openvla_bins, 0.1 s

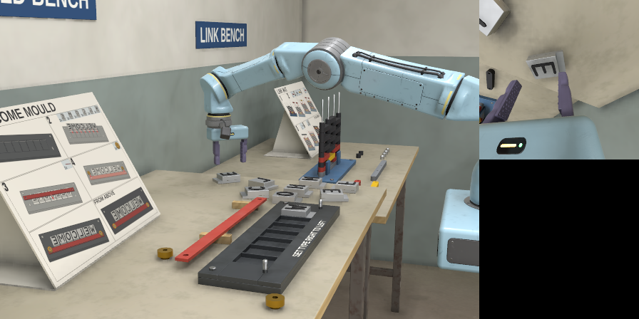R -54 0 1656, 0 98 19, -91 8 -42, 64. Camera 383, 0 -98 -19

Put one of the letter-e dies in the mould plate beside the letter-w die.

127 134 130 128 131 129 228
